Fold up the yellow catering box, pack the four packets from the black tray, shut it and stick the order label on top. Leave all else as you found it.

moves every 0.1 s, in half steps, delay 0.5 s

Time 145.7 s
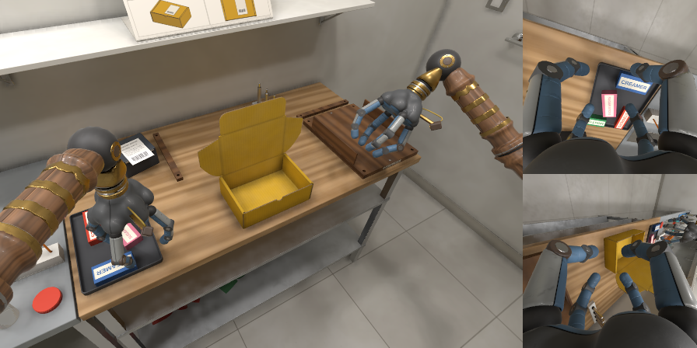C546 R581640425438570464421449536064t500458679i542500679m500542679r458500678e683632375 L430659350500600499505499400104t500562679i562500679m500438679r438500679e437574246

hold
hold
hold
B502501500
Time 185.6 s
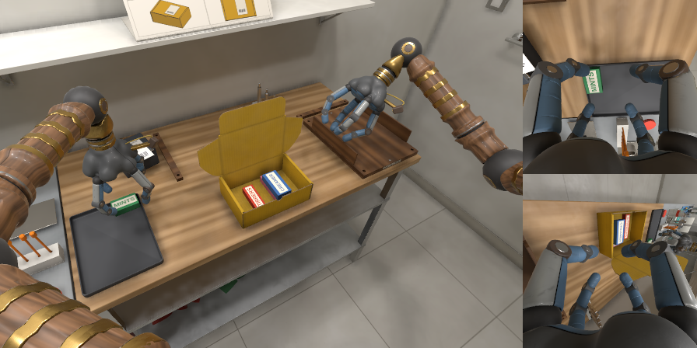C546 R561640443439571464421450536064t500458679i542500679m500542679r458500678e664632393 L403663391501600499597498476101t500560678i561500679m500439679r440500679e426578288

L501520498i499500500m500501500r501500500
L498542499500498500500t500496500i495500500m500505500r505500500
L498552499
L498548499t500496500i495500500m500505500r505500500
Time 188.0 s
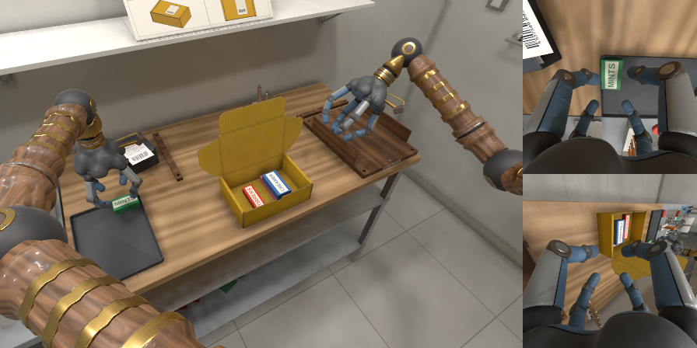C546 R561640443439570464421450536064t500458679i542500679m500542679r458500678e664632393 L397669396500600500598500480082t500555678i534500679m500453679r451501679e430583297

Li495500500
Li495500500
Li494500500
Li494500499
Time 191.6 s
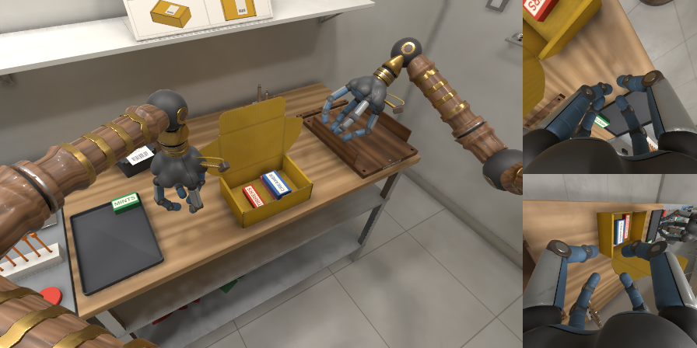C546 R561640443439570464421450536064t500458679i542500679m500542679r458500678e664632393 L458657381500600500556500417036t500529679i506500679m500474679r472500679e423573283

L555500528501532498500t500495500m500505500r505500500e527508549
L554500530500534500500t500495500m500505500r505500500e531502553
L553502532502536501500t500495500m500506500r505500500e532502552
L552504533502536501500t500495500m500506500r506500500e533510550
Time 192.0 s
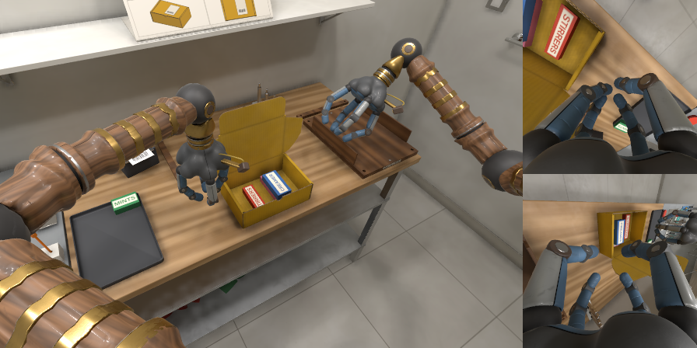C546 R561640443439570464421450536064t500458679i542500679m500542679r458500678e664633393 L471656387500600500533500406024t500523679i506500679m500479679r478500679e428573293

L549504534500536500500t500494500m500507499r506500500e534508548
L549508531501536498500t500494500m500508499r506500500e536508549
L545510529501530498500t500493499m501509498r506500499
L540512524502522501500t500492498r506500499
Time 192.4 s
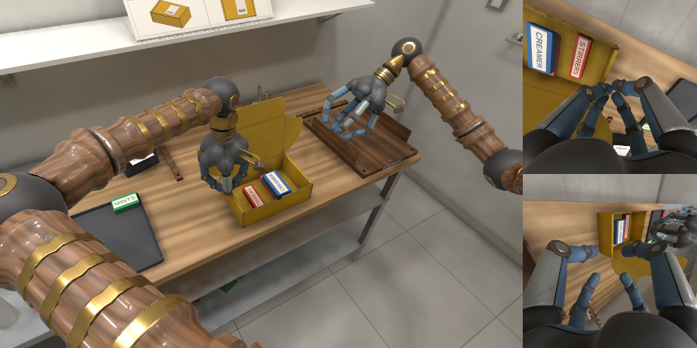C546 R562640443439570464421450536064t500458679i542500679m500542679r458500678e664632393 L483657395500600500508500400014t500517679i506500679m500484680r483500679e434573304

L529530517502514501500t500494497i495500497m501510495r506500497
L520556510t500493496i493501496m500512494r508500496
L511566504t500493496i493501496e519542516
L504560500i494501496m500511494e512534507
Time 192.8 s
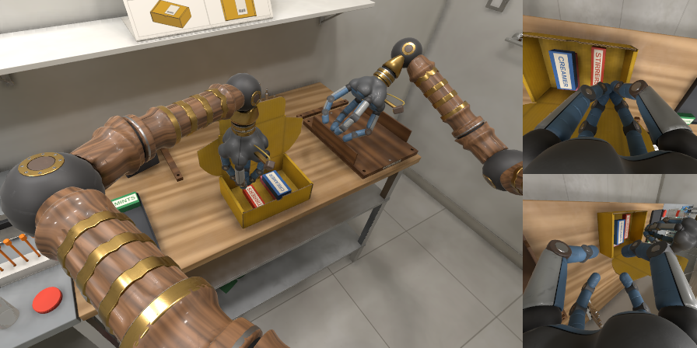C546 R562640443439570464421450536064t500458679i542500679m500542679r458500678e664632393 L494659402500600499482499402008t500514681i508500680m499486682r489500680e441575313

L501544498e509526505
L500530496t500494496i494502496e507522504
L499514497m500510494e505514503
Li495502497e503506502
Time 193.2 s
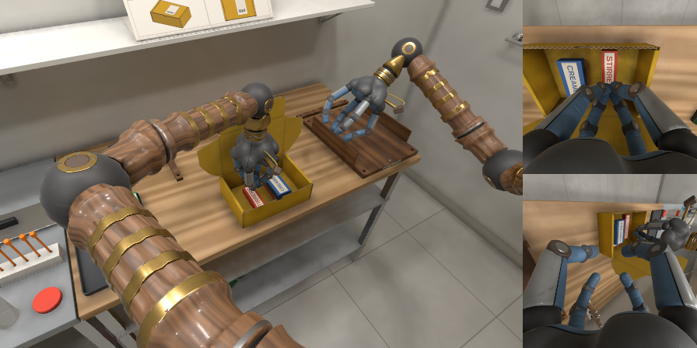C546 R561640443439570464421450536064t500458679i542500679m500542679r458500678e664632393 L499669406500600499476499403006t500513681i507499680m499487682r490500680e445581318

L499500497m499509495r507500496
Lt500494497
hold
hold
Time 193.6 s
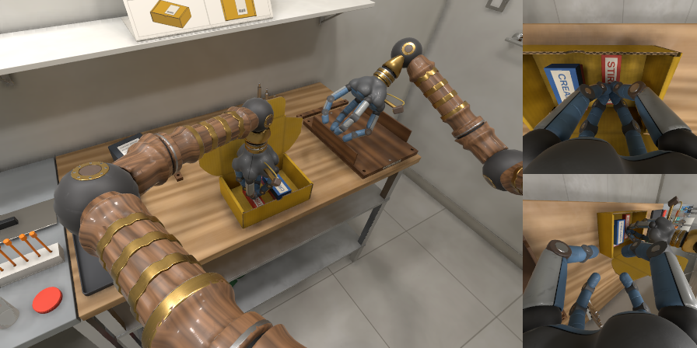C546 R562640443439570464421450536064t500458679i542500679m500542679r458500678e664632393 L499677406500600500476500403006t500513680i507500679m499487681r490500680e446585318

hold
Li496501497m499509495
Lt500495497
hold
Lm499508495
hold
L499490497t500495497i496501498m498508496r506500497
L499458497t500500498i502501499m498502497r501500498
L496428495t500507499i511501500m498494498r493500499e494464499
L482420487t500511499i516500500m499489498r487500499e484454488
L468434476500496500500i515500501m499489500r489500500
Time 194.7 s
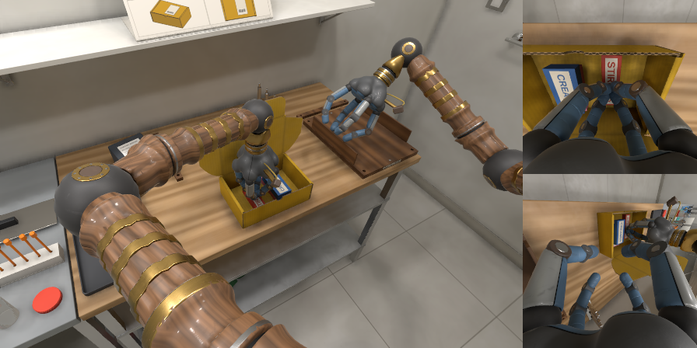C546 R562640443439570464421450536064t500458679i542500679m500542679r458500678e664632393 L499677406500600500476500403007t500514680i508500678m499487681r490501680e446585318

L457458470498486499500t500505500i509500501m500493501
L454478468498476499500i503500501m501497501r497500501
L453492465500470500500t500499500m501500500
L453494465500464500500m501501500e472496460
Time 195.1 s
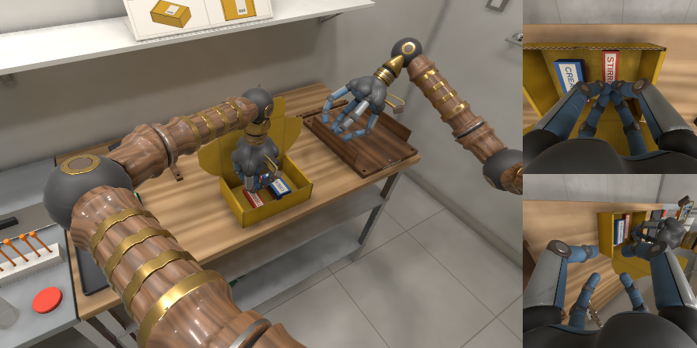C546 R562640443439570464421450536064t500458679i542500679m500542679r458500678e664632393 L498665405500600500476500403017t500520679i515500678m497483678r486501678e444578316

L453494465500462500500t500498500i499500500m501501500r500499500e474494461
L453494465500462500500e476498462
L452498464498462499500e478506463
L446498465498464499500i499500500m501501500e476502458
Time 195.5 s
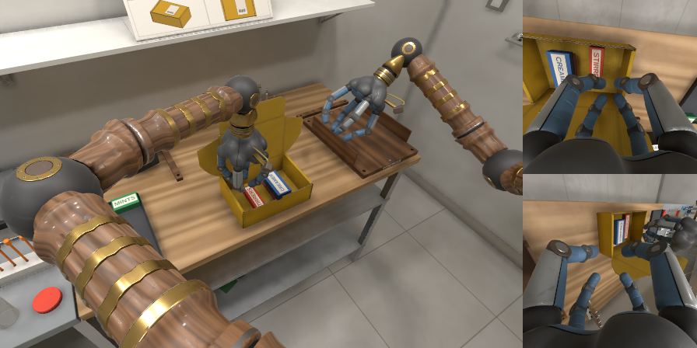C546 R561640443439570464421450536064t500458679i542500679m500542679r458500678e664632393 L488659399500600500492500400029t500525679i524500679m498476679r478501679e437575308

L443500466500466500500t500499500e478502459
L442498465500466500500e480502460
L439500466500464500500e481502461
L438500468500464500500e483502462
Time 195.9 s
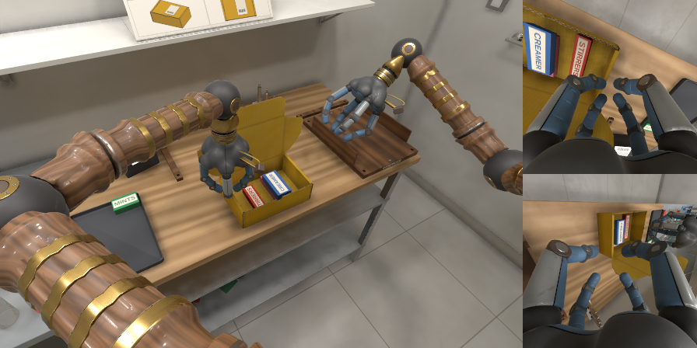C546 R562640443439570464421450536064t500458679i542500679m500542679r458500678e664632393 L478658391500600500521500402026t500523679i523500679m499477679r478500679e431574299

L437500469500466500500e485502463
L437500469500466500500
L437500469500466500500
L438502475500468500500
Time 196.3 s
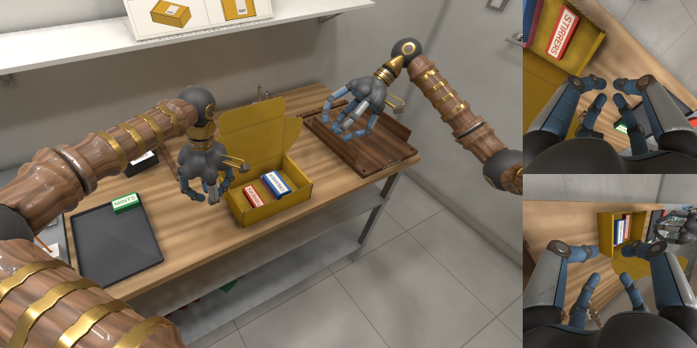C546 R561640443439570464421450536064t500458679i542500679m500542679r458500678e664632393 L464658384500600500549500413024t500522679i522500679m500478679r478500679e425574288

L435504484499470502500e493500480
L431506494499470502500
L423508508500468500500
L416512520500468500500
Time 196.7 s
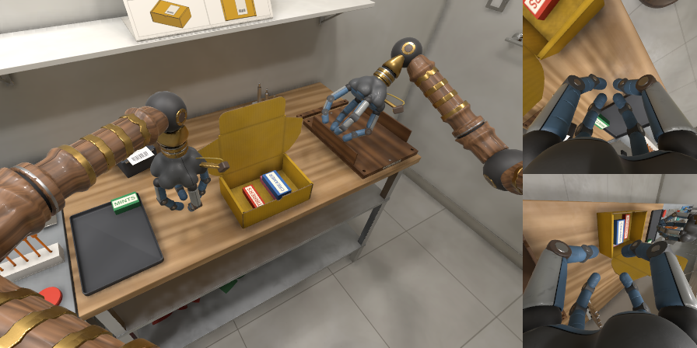C546 R561640443439570464421450536064t500458679i542500679m500542679r458500678e664632392 L451658378500600500568500426024t500522679i522500679m500478679r478500679e422574278

L412518531500470500500e512514535
L408520541502470501500e516516547
L409522548501472503500e523518556
L410524549501474503500e529522573
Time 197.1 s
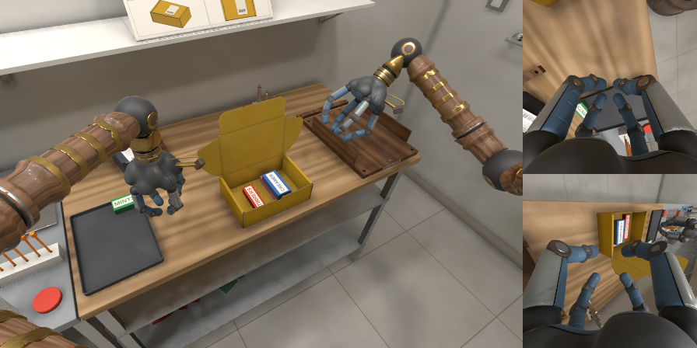C546 R561640443439570464421450536064t500458679i542500679m500542679r458500678e664632393 L433660378501600500585499447024t500522679i522500679m500478679r478500679e420575274

L415522552501476503500e537518575
L422518549502478504500
L450512533502486504500
hold
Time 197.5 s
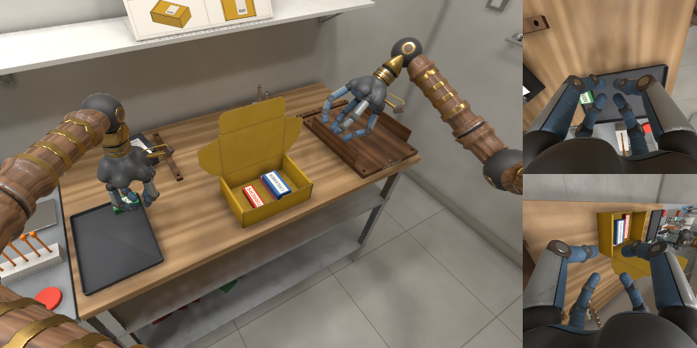C546 R561640443439570464421450536064t500458679i542500679m500542679r458500678e664632393 L415664386501600500594499465024t500522679i522500679m500478679r478500679e423579282

L500498500
hold
hold
L502520504500502500500
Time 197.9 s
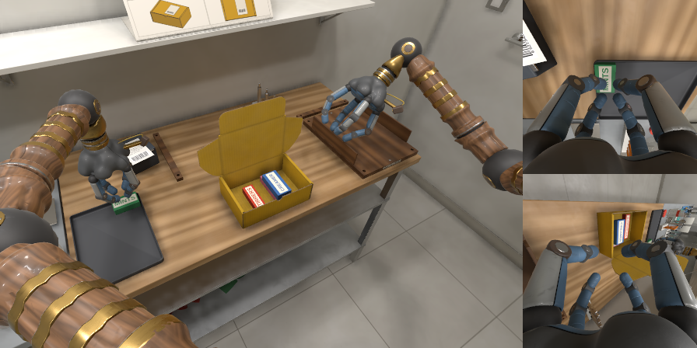C546 R561640443439570464421450536064t500458679i542500679m500542679r458500678e664632393 L399669396501600500598499481024t500522679i522500679m500478679r478500679e430582297

L502546508500506500500
L501548505
L500532500
L503516490
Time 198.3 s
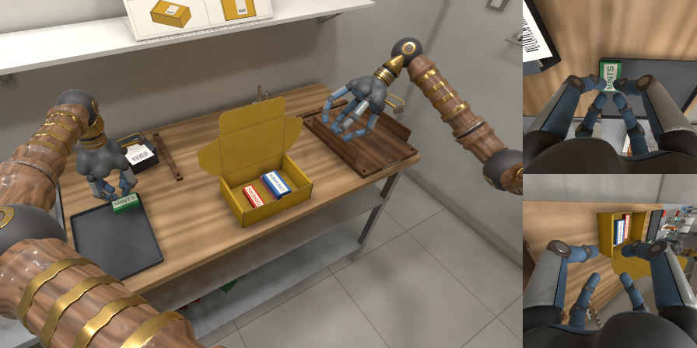C546 R561640443439570464421450536064t500458679i542500679m500542679r458500678e664632393 L399669396500600500598500480024t500522679i522500679m500478679r478500679e430582296

L504506481
L504506465e487500476
L504506451
L503506448
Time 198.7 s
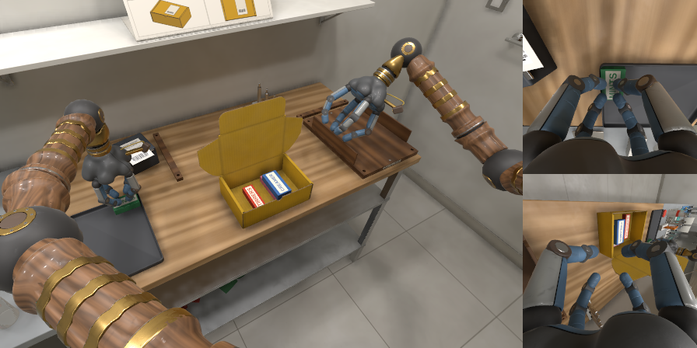C546 R561640443439570464421450536064t500458679i542500679m500542679r458500678e664632393 L399678397500600500597500478023t500522679i522500679m500478679r478500679e433587299

L502504457t500501501
L501494475
L500478488t500502501r498500501
L502476497r499500500
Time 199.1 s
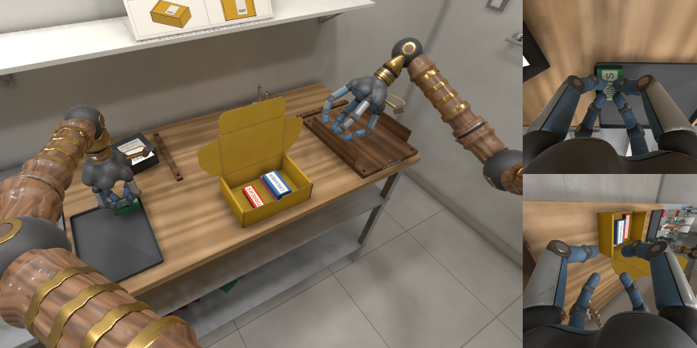C546 R562640443439570464421450536064t500458679i542500679m500542679r458500678e664632393 L400678392500600501597500478022t500521678i522500679m501479679r479500678e428586292

Lt500500499
Lt500499500
hold
hold
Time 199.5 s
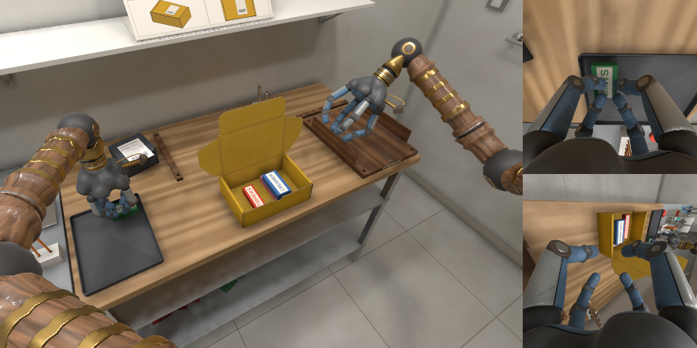C546 R561640443439570464421450536064t500458679i542500679m500542679r458500678e664632393 L400676386500600500597500478024t500522679i522500679m500478679r478500679e426586286

hold
hold
hold
L503498499
hold
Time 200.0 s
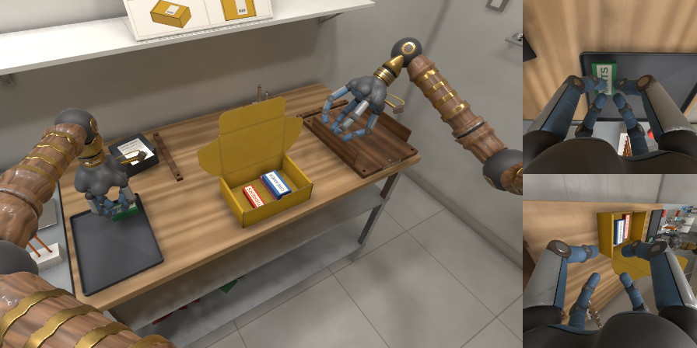C546 R561640443439570464421450536064t500458679i542500679m500542679r458500678e664632393 L400675386500600500597500478023t500521679i522500679m500478679r478500679e425585286

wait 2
L502490497t500504500i504500500m500496500r496500500
L502480497t500510500i509500500m500490500r491500500
L499476497t500515500i514500500m500485500r486500500
L499478497t500517499i517500500m500482500r483500500e503486511
L501478498t500518499i519500500m500481500r481500500
L501476498t500518500i519500500m500481500r481500500
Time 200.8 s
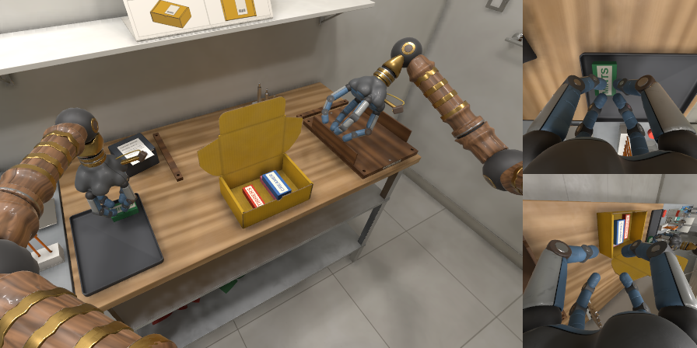C546 R561640443439570464421450536064t500458679i542500679m500542679r458500678e664632393 L400675386500600500597500478024t500521679i522500679m500478679r478500679e425585286

L501478498t500518500i519500500m500481500r481500500
L501480498t500513500i515500500m500485500r485500500
L502486497t500508500
hold
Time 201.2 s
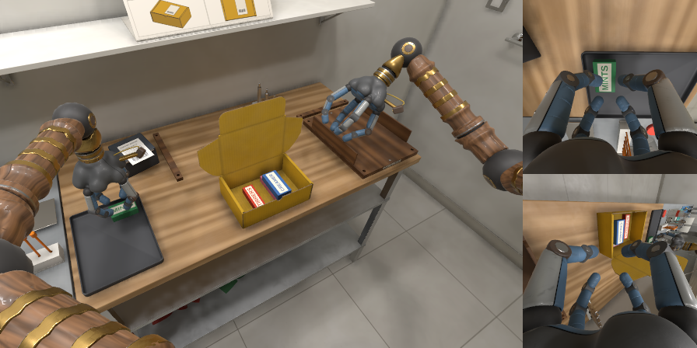C546 R561640443439570464421450536064t500458679i542500679m500542679r458500678e664632393 L400670386500600500597500478057t500539679i537500679m500462679r463500678e425582285

hold
hold
L501516505t500497500i497500500m500503500r502500500
L503532511t500495500i495500500m500505500r504500500
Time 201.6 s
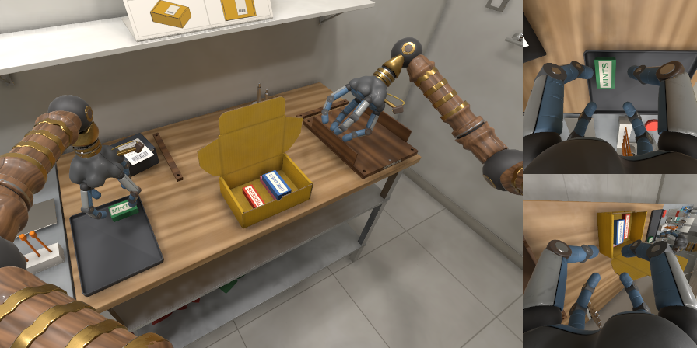C546 R561640443439570464421450536064t500458679i542500679m500542679r458500678e664632393 L400666386500600500597500478098t500559679i558500679m500442679r442500678e424580285

L503540514t500495500
L504538512t500495500i495500500m500505500r504500500
L503540507t500495500i495500500m500505500r504500500e514520523
L503540499t500495500i495500500m500505500r504500500
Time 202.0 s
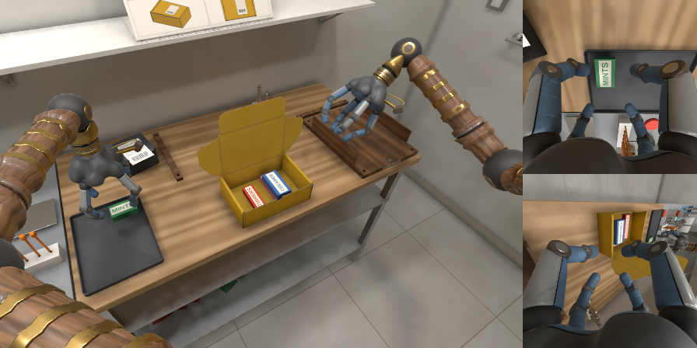C546 R561640443439570464421450536064t500458679i542500679m500542679r458500678e664632393 L400667387500600500597500478101t500560679i560500679m500439679r440500678e425581286

L504528493t500495500i495500500m500505500r504500500
L505514491t500495500i495500500m500505500r504500500
L502510492t500495500i495500500m500505500r504500500
L502514492t500495500i495500500m500505500r504500500
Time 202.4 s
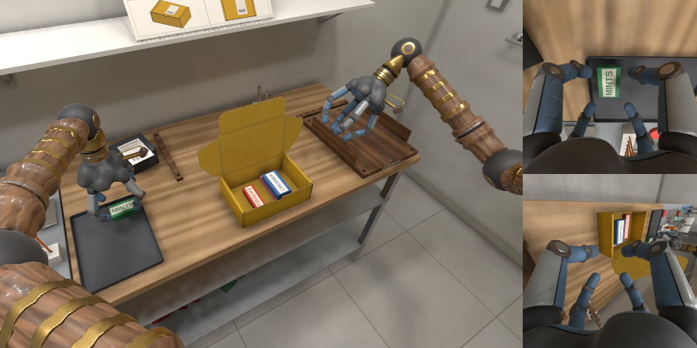C546 R561640443439570464421450536064t500458679i542500679m500542679r458500678e664632393 L401677390500600500597500478087t500553679i553500679m500446679r445500678e427586290

L503510495t500495500i495500500m500505500r504500500
L502500497t500499500i501500500m500505500r504500500
L501484498t500501500i501500500m500501500r504500501
L501468498r500500501
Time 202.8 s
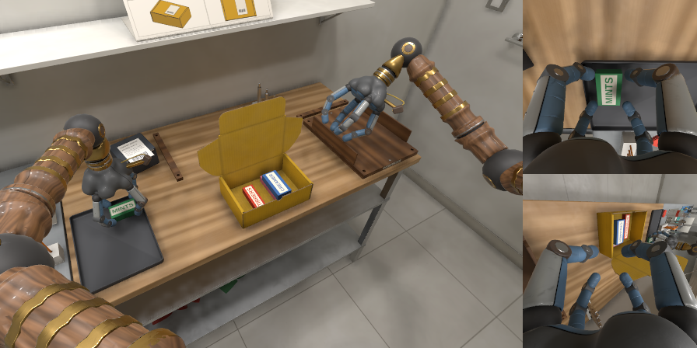C546 R561640443439570464421450536064t500458679i542500679m500542679r458500678e664632393 L401681389500600500597500478077t500547679i549500679m500451679r449500678e427588289

L501438498t500495498i493501498m500505498r503500499
L501422498t500491498i488501497m500511497r509500497e496456502
L501444498t500489497i485500496m500515495r513500495e500468512
L502480497
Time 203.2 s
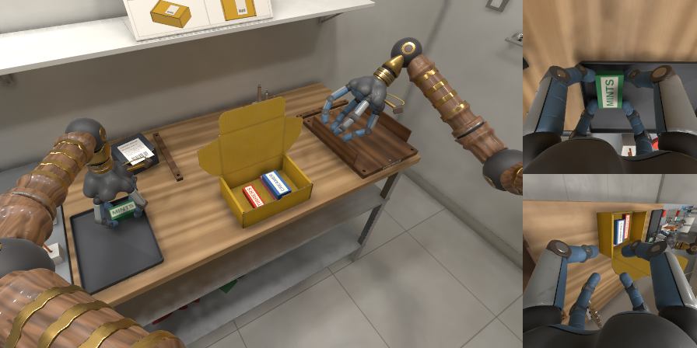C546 R561640443439570464421450536064t500458679i542500679m500542679r458500678e664632393 L401681388500600500597500478072t500546679i548499679m500455679r453500679e427589289

Lt500495498i493500498m497511496r511498496
Lr509496497
Lt500499500
hold
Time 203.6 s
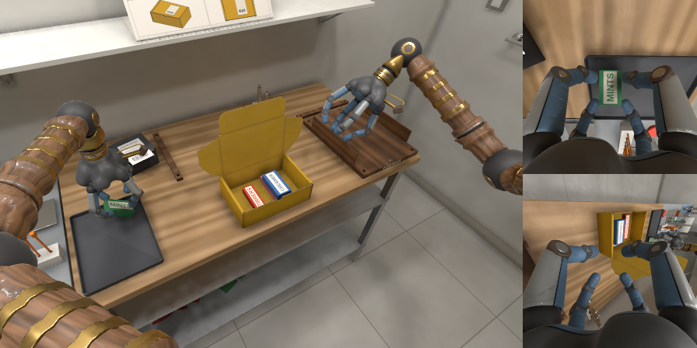C546 R561640443439570464421450536064t500458679i542500679m500542679r458500678e664632393 L401669388500600500597500478058t500538677i538500676m503460678r456502678e425581287

hold
hold
hold
hold
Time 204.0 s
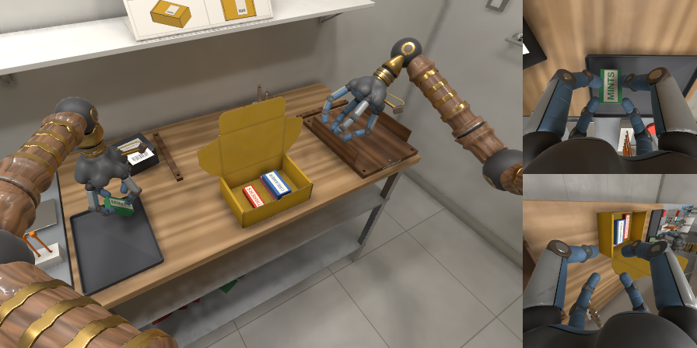C546 R561640443439570464421450536064t500458679i542500679m500542679r458500678e664632393 L401669388500600500597500478051t500533675i531500675m505463677r458505677e426581287

L501514498
L502530497
L504538498
L504538498
L501538498
L501534498
L501530498
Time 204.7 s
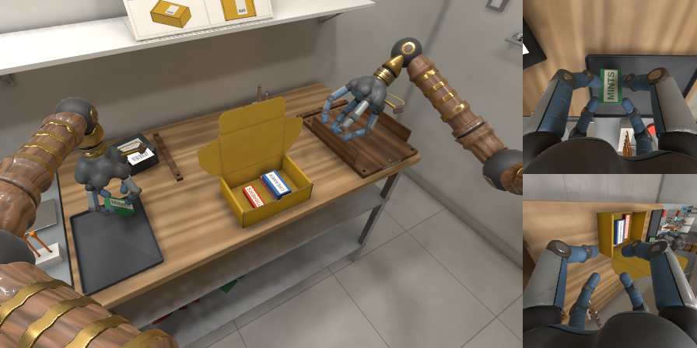C546 R561640443439570464421450536064t500458679i542500679m500542679r458500678e664632393 L401671388500600500597500478051t500533676i531500675m505463677r458505677e426583287

Lt500500501i498501500m496509497r509497498
hold
hold
Li500500501r508497498
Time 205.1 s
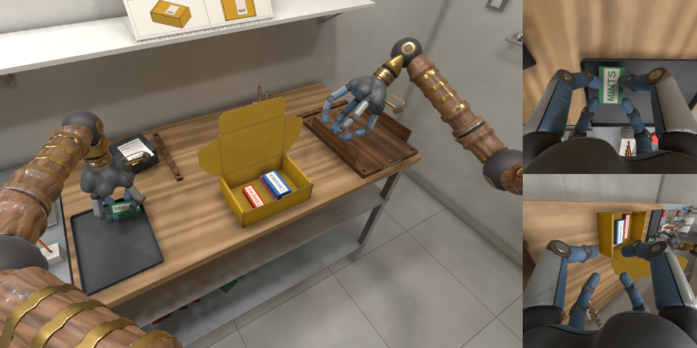C546 R561640443439570464421450535064t500458679i542500679m500542679r458500678e664632393 L401678388501600500597499478050t500532675i531499674m505462677r459504677e427588288

L501518498t500507503i508500502m496501499r501497499
Lt500520505i521500505m496487502r488497502
Lt500523505i531500505m496477502r479497502
Lt500526506i532500505m497475502r478497502
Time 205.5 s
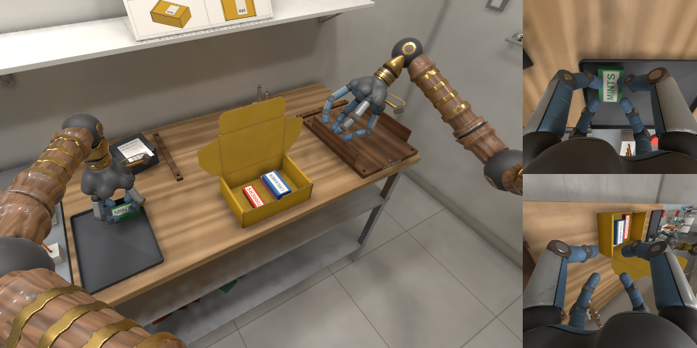C546 R562640443439570464421450536064t500458679i542500679m500542679r458500678e664632393 L402679388501600500597499477048t500531674i529500674m505464677r461503677e427588289

Lt500532505i533499505m499485501
Lt500533505i512500501r494500500
L508518498500500504500t500534505i501500500r499500500
Lt500530504
Lt500525504
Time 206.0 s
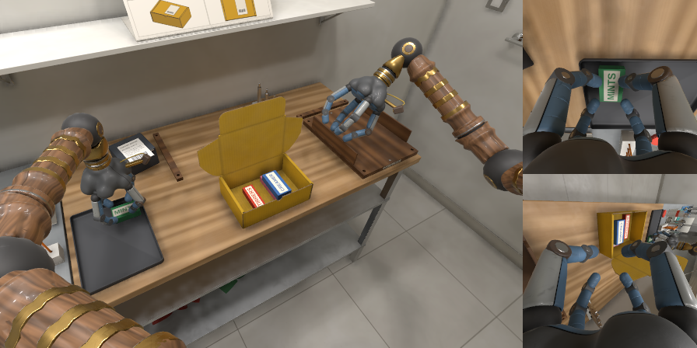C546 R561640443439570464421450536064t500458679i542500679m500542679r458500678e664632393 L401679388501600500597499478070t500539674i544500676m501449678r448500679e427588289

hold
Li499500500
Lt500510503
Lt500502502
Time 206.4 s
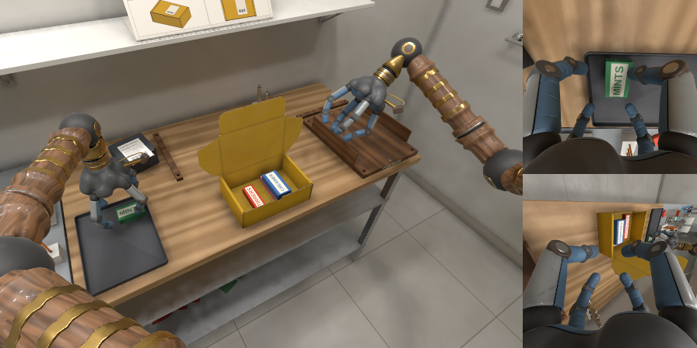C546 R561640443439570464421450536064t500458679i542500679m500542679r458500678e664632393 L401679388503600500598498478100t500559676i563500679m500439679r439500679e427588289

L501502498t500488501e501494503
L501470498t500484499e499480506
L500440500t500485498m499501500e498468503
L498414503e498458511
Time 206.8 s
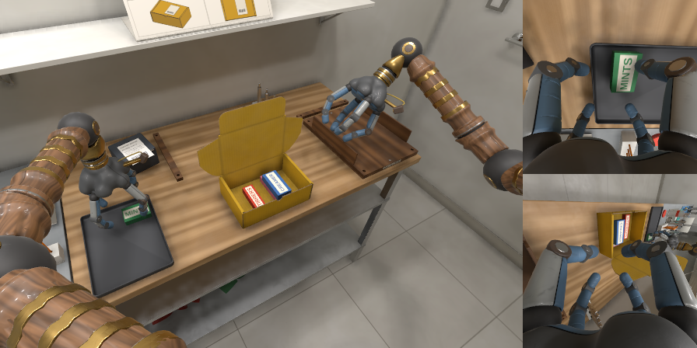C546 R561640443439570464421450536064t500458679i542500679m500542679r458500678e664632393 L402681388503600500597497478122t500580680i561500679m501438679r439500679e428589289

L495406504t500496499e500456512
L499438502e502472515
L501480498
hold
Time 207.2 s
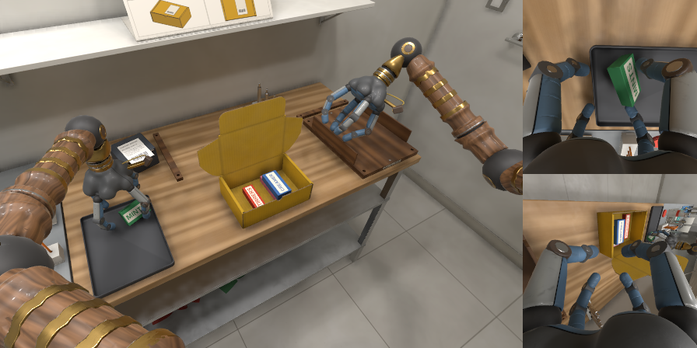C546 R561640443439570464421450536064t500458679i542500679m500542679r458500678e664632393 L402678389500600500597500478109t500567680i561500679m500439679r439500679e426585288

L499500497
hold
hold
L508498498500486500500
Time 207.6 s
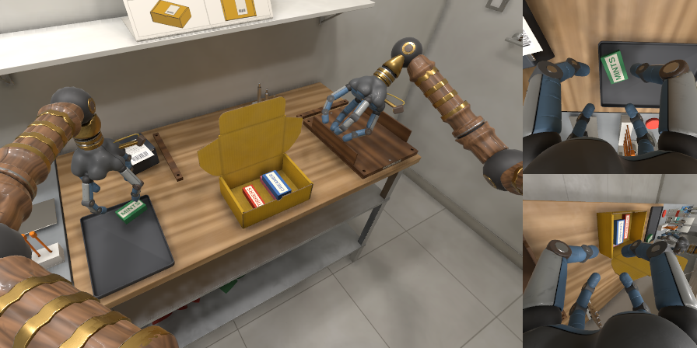C546 R561640443439570464421450536064t500458679i542500679m500542679r458500678e664632393 L401663389500600500597500478103t500561679i561500679m500439679r439500679e426578288

L515498498500474500500
L520500498500470500500
L521500496500468500500
L521498496500468500500
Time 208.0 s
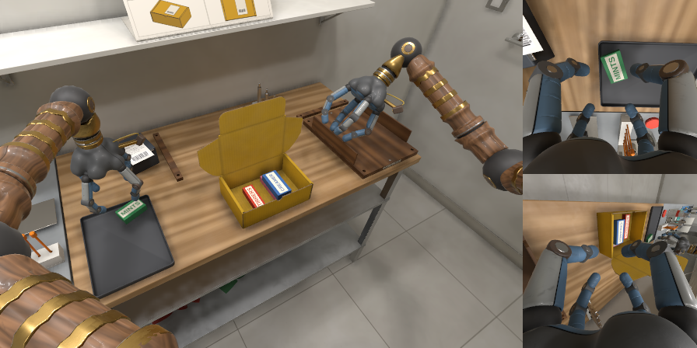C546 R561640443439570464421450536064t500458679i542500679m500542679r458500678e664632393 L401663389500600500598500478103t500561679i561500679m500439679r439500679e426578288

L516498496500470500500e503500507
L511498497500482500500e504498509
hold
hold
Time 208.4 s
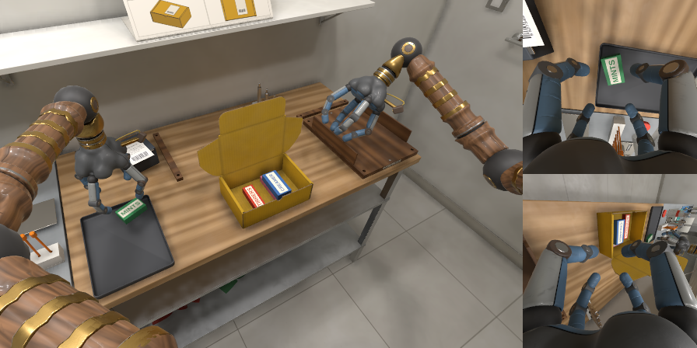C546 R561640443439570464421450536064t500458679i542500679m500542679r458500678e664632393 L404663389500600500600500496103t500561679i561500679m500439679r439500679e425578287

L501498498
L501502498t500497500i497500500m500503500r503500500
L501520498t500495500i495500500m500505500r505500500
L504540498i495500500m500505500r505500500
